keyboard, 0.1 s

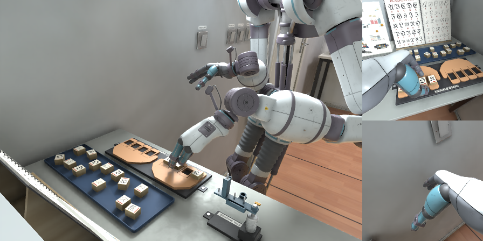R 78 329 1165, -80 58 -16, -20 0 98, 119, tips 21 -14 152, 30 130 154, 6 130 155. L 13 432 672, -38 89 26, 59 1 81, 23, tips 21 -28 153, 23 -85 154, 9 -56 78. Base. Camera 474, 2 41 91, 100 -4 0

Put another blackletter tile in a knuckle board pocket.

L> a5 r7 w1 x1 thumb 0 -2 0 middle 0 1 5
